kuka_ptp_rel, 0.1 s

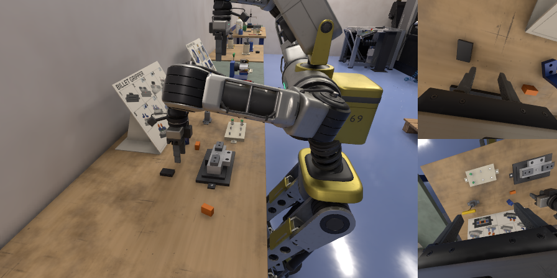R joints -18 138 48 105 139 -95 46, 342 -215 338, 0 0 -100, 0 100 0, 110. L joints 106 19 -118 96 -76 67 71, 437 61 44, 0 0 -100, 3 -100 0, 49. Torso joints 379. Base. Camera 191 758 507, 18 -86 -48, -98 -20 0

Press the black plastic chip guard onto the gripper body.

R: PTP_REL {A1 0.00, A2 0.06, A3 0.03, A4 0.01, A5 0.03, A6 0.01, A7 0.04}
L: PTP_REL {A1 0.54, A2 1.17, A3 0.24, A4 0.09, A5 0.40, A6 0.70, A7 -1.51}
